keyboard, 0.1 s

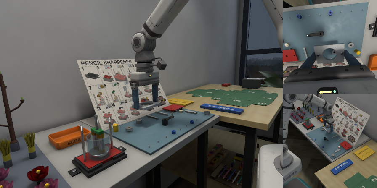R 12 154 622, 0 100 1, -71 1 -70, 93. Camera 245, -1 19 98, 100 5 0

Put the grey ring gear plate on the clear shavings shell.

> a11 r7 s20 x10
